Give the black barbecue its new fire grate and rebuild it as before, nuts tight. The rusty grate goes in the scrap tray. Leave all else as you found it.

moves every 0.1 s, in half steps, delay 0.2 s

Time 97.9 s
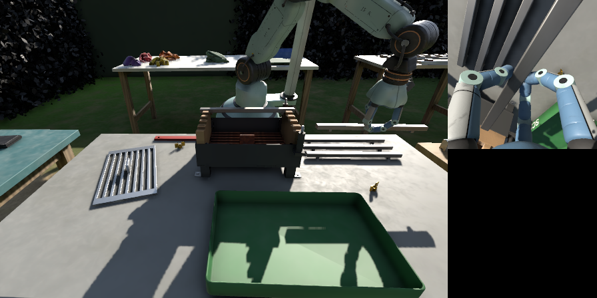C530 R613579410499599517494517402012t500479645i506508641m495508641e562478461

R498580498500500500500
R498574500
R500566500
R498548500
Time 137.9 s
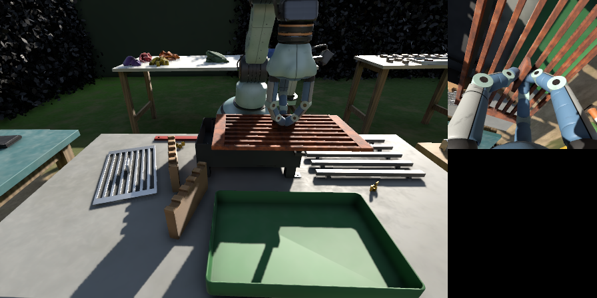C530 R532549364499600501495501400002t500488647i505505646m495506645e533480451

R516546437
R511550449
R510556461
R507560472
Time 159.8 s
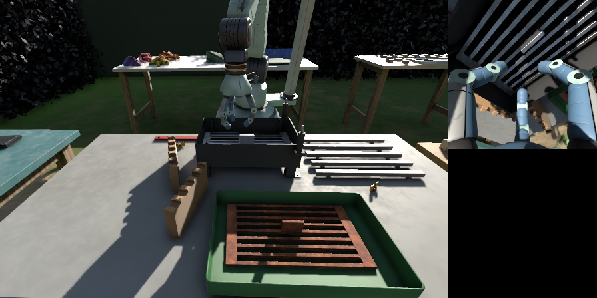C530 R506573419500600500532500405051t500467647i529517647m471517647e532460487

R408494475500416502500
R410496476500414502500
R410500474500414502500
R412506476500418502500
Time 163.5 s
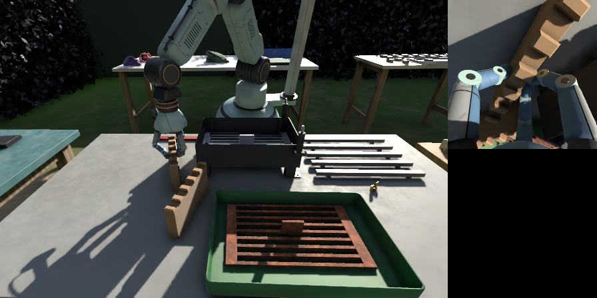C530 R460595407500600501598500522016t500476646i507510641m494510641e506479459

R500468500
R500476500
hold
hold
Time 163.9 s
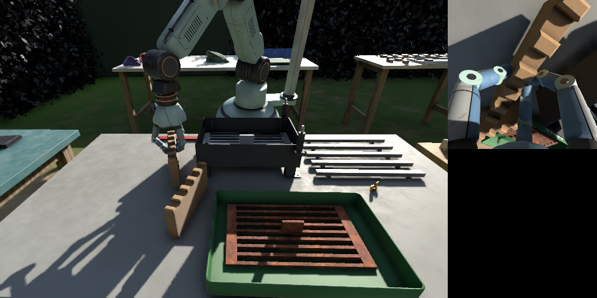C530 R460590407500600501598500522016t500476646i506510641m494510641e507477460

hold
R502486502
R504476504
R506460505500502502500
R508446505
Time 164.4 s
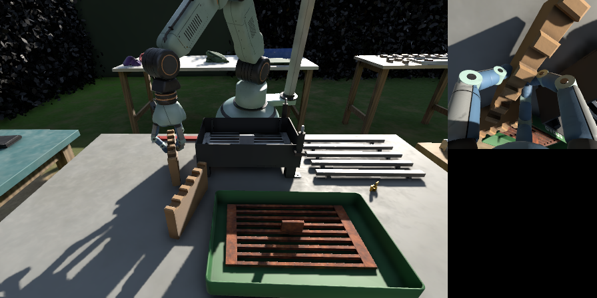C530 R460589407500600501598499522016t500476646i506510641m494510641e507476461

R511426507500504500500
R515412511
R525404516502508500500
R536404523504512500500
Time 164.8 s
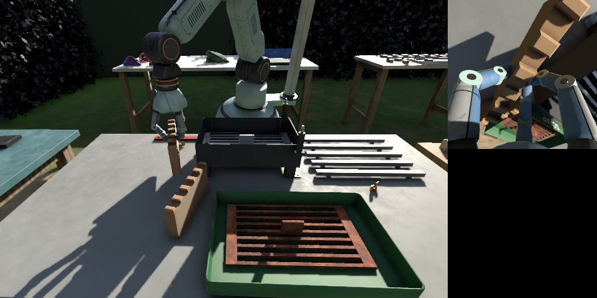C530 R461580408500600501598500520016t500476646i506510641m494510641e511472466

R547422533504514500500
R558446542506516501500
R564470544506520501500
R562486544506520501500
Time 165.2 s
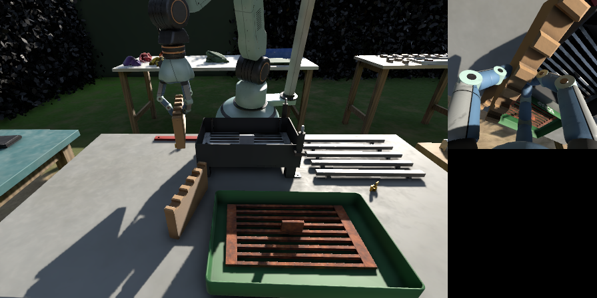C530 R467561412500600503599500513016t500476646i506510641m494510641e520465476

R551500535504516500500
R534510523504510500500
R519514512502506500500
R506514505
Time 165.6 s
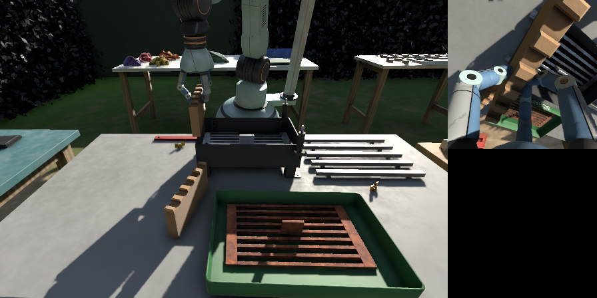C530 R482556422499600506600501498016t500476646i506510641m494510641e528461485

hold
R500498500
hold
hold
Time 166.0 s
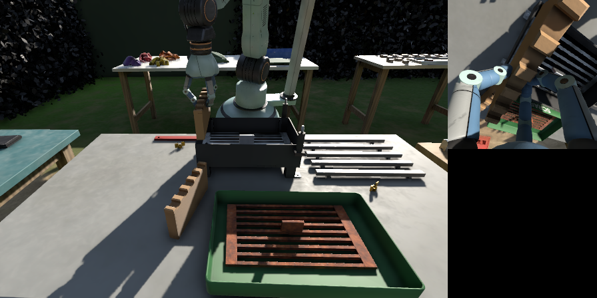C530 R484560424499600507600501495016t500476646i506510641m494510641e528461486

R500498500
R502502502
R502506502
R502506500
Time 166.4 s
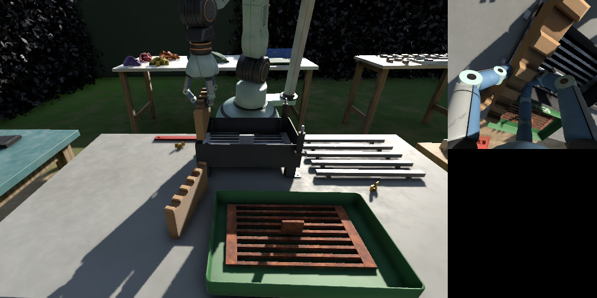C530 R484560424500600507600501495016t500476646i506510641m494510641e528461486

R500506500
R498506498
R498506498
R498506498
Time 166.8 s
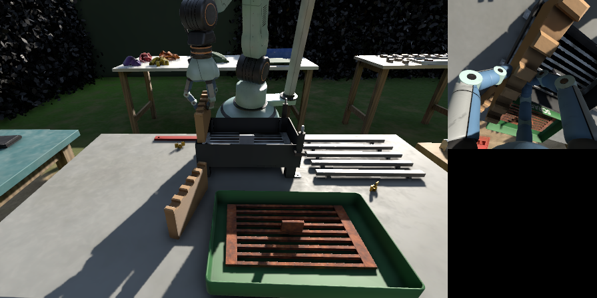C530 R485562424500600507600501496016t500476646i506510641m494510641e528461485

R500504498
R500504500
R500506500498500500500
R498506500496500500500
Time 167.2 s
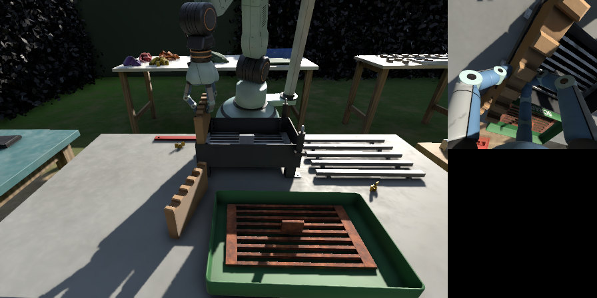C530 R484564423500600507600501496016t500476646i506510641m494510641e527461484

R498506502
R500506502496500502500
R502506502
R500506504496500500500
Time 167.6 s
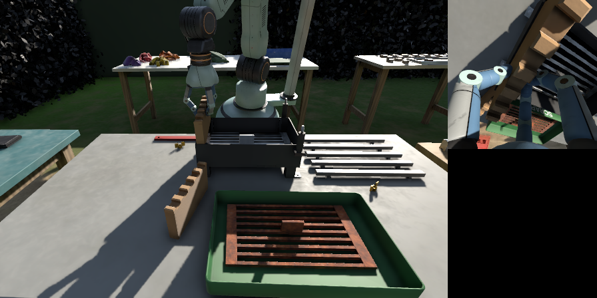C530 R484567423500600506600500495016t500476646i506510641m494510641e527462483

R500506504496500500500
R500506502
R502506502
R500506502
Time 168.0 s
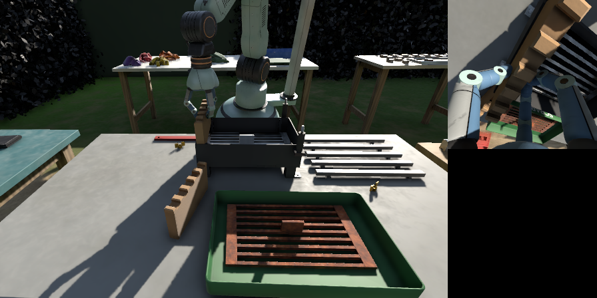C530 R484569424500600503600500495016t500476646i506510641m494510641e527461484

R500506502498500502500
R500506502
R500506502
R500506502500500500500
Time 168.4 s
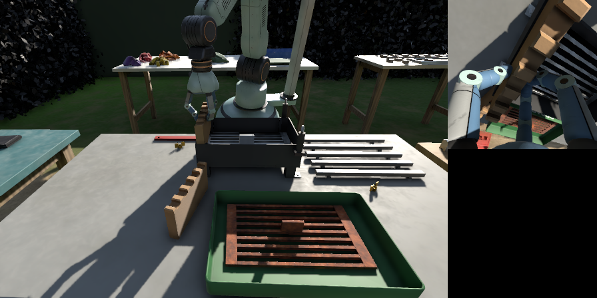C530 R484572424500600502600500495016t500476646i506510641m494510641e527462483

R500506500
R500506500
R500506500
R500506500
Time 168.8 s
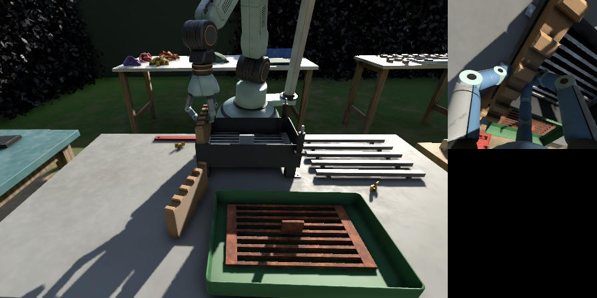C530 R484574424500600502600500495016t500476646i506510641m494510641e526462482

R500506500
R500506502
R500496500
hold
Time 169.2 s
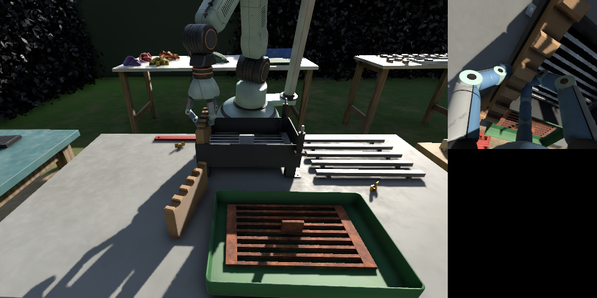C530 R484576424500600502600500495016t500476646i506510641m494510641e525462481

R500496500
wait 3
R500500502t500525487i485487487m516486487
Rt500512495i493493495m507493495
Rt500499500i501500500m499500500
Rt500497500i502501500m498501500
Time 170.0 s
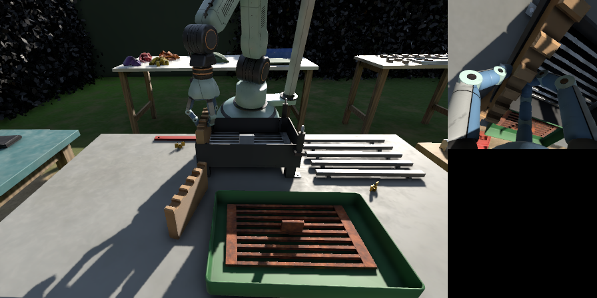C530 R484576424500600501600501495016t500476646i506511641m494510641e526462481

Rt500496500i504502500m496502500
Rt500490500i515506503m485506503
Ri520507504m480507504
Rt500496500i522508505m478508505
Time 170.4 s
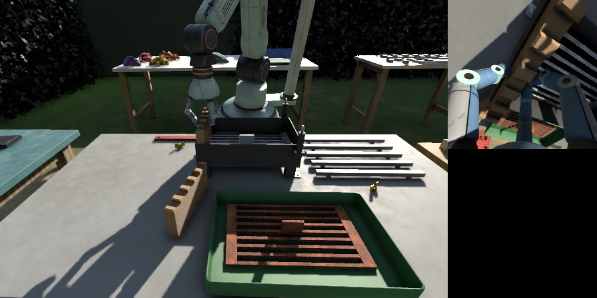C530 R484576425499600502600501495023t500472646i509513641m492513641e526462481

Ri513502503m488502503
R500494500i504499502m496499502
R500484500
R500468500i498498500
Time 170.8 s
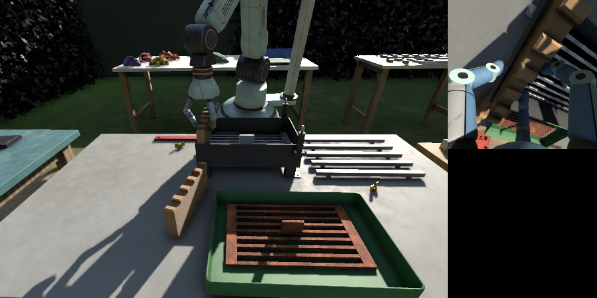C530 R484576425499600502600501495054t500466647i529519646m471519646e526462481

R500450498m501499500
R499442492
R498446480500502500500
R496460453500506500500
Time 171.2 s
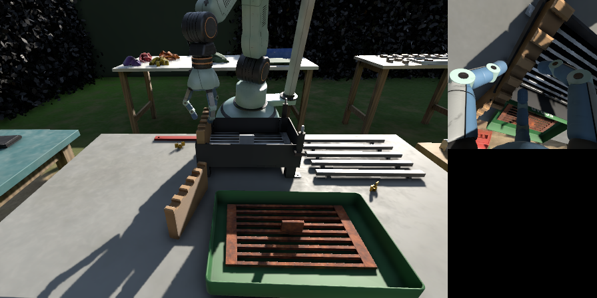C530 R484568424499600501600501495051t500467647i529517647m471517647e528461485

R495474427500510498500
R491490405500512498500
R490502393498514500500
R491512387498514502500
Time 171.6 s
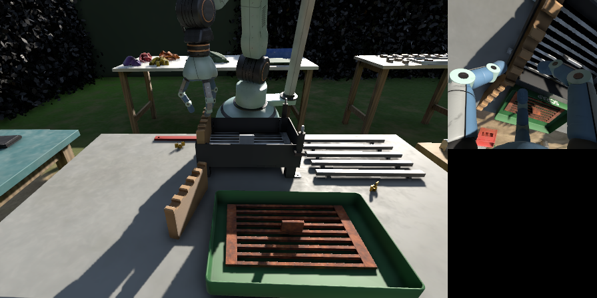C530 R483560412500600502599500490051t500467647i528517647m471517647e526462482

R491518385498514502500
R491528387498514500500
R490536389498514500500
R491548401498512500500
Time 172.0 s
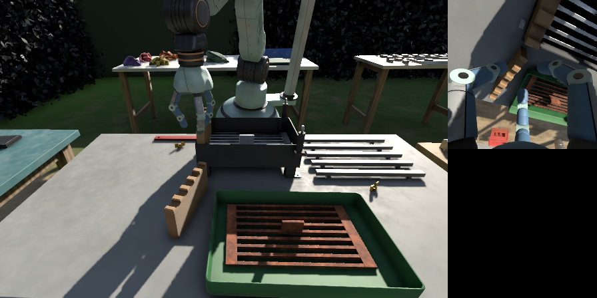C530 R481563387499600502598501479051t500467647i528517647m471517647e519472464

R492558415496510500500
R494562439
R497562464498504502500
R500548482
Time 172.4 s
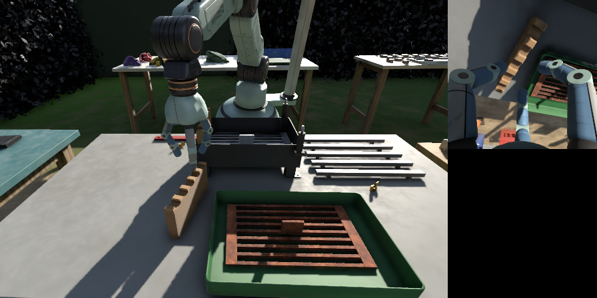C530 R479574367500600501596501471051t500467647i528517647m471517647e512488446

R499532494
R498516500498500500500
hold
R500500500
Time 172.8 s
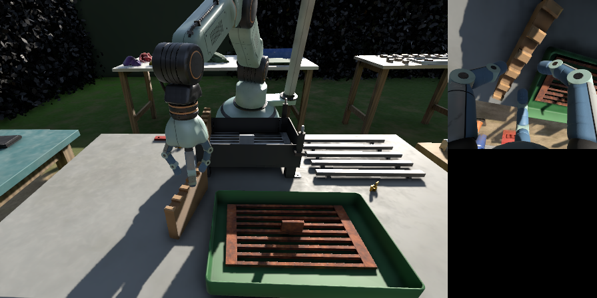C530 R479583363499600501595501470051t500467647i528517647m471517647e511495441

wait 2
R500506500
R498512502
R498524502
R498536500
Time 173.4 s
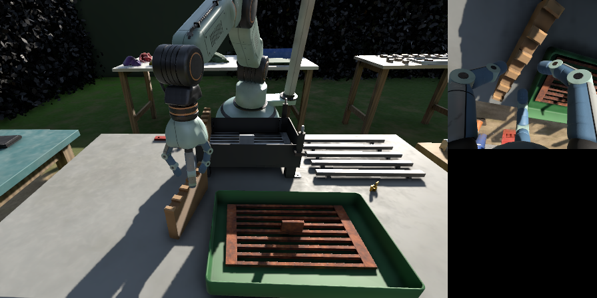C530 R479584363499600500595501470051t500467647i528517647m471517647e511495440

R500540498
R500536500
R500524500
R500516500
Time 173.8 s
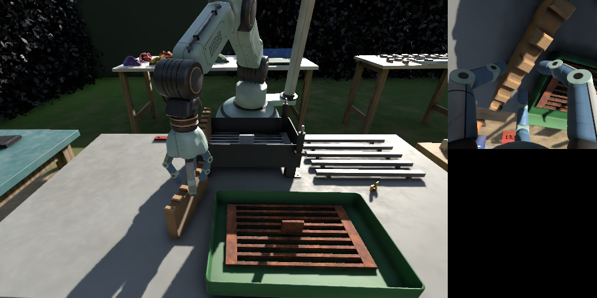C530 R478590364499600500595501470051t500467647i528517647m471517647e510497439

R500510500
hold
hold
Rt500502500i498499500m503498500
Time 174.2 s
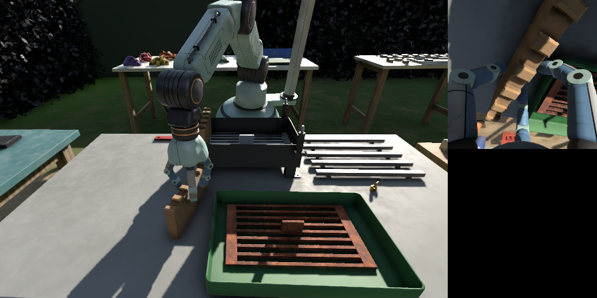C530 R478595364499600500595501470051t500467647i528517647m471517647e510499438

Rt500512500i490494500m511493500
Ri490494500
Rt500512500i490494500m511493500
Rt500499500i495497500m506497500
Rt500504498i498498499m504497498
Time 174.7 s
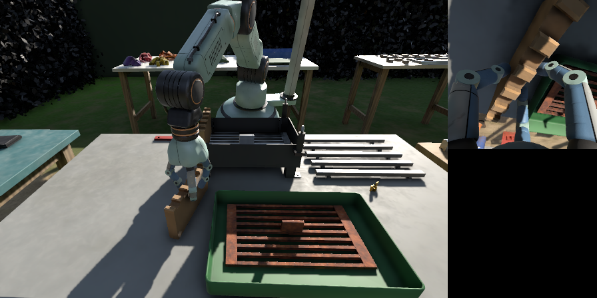C530 R478595364499600500595501470039t500473647i524514647m477514647e510499438

Rt500515493i486491492m515490491
Rt500527487i475485483m525484482
Rt500532483i471481478m529481477
R500496500t500531483i479482483m521481482
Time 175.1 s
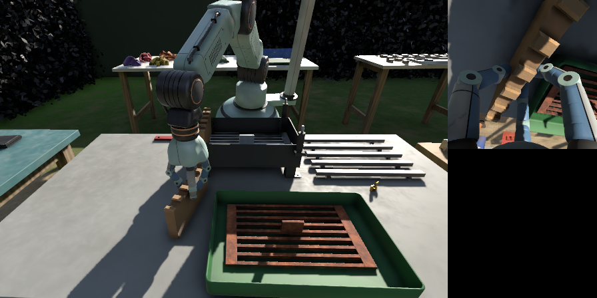C530 R478595364499600500595501470029t500474647i518511647m483511647e510499438

R500490500t500531482i486481487m515480486
R500482500t500530484i487480487m514479486
R500470500m513479486
R500470500
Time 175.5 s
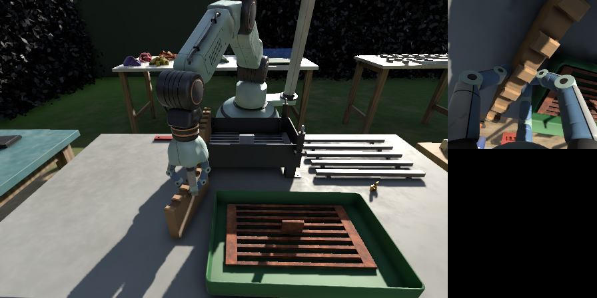C530 R478595364499600501595501470016t500476647i506510642m494510642e510499438

R500472500t500530483i488479487m512478486
R500482500
Rt500531483i490479488m511478487
hold
